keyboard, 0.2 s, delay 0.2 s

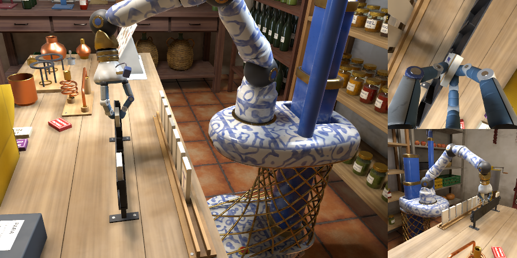R -205 420 826, 13 93 -33, -97 5 -25, 7, tips 0 -16 146, 6 7 143, -6 7 143. Base. Camera 577, 2 48 88, 100 -5 0

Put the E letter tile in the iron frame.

> d1 r1 z2 thumb 0 -5 2 index 3 3 2 middle -4 2 2
